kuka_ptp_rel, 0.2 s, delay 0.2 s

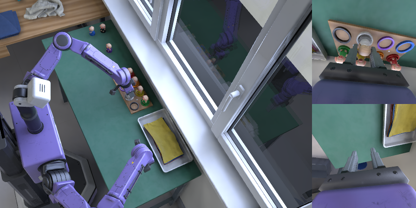R joints 150 61 39 115 83 93 -83, 469 -289 872, 14 2 -99, 99 10 14, 40. L joints 128 34 47 99 -56 -70 79, 573 176 800, 28 3 -96, -9 100 0, 38. Torso joints 554. Base. Camera 167 -734 2410, 28 42 -86, 92 -38 11

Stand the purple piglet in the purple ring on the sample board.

R: PTP_REL {A1 -0.08, A2 -0.06, A3 0.01, A4 -0.07, A5 0.04, A6 -0.05, A7 -0.01}
L: PTP_REL {A1 0.06, A2 0.06, A3 -0.03, A4 0.12, A5 0.00, A6 -0.01, A7 0.03}
L: GRIP(48.5)
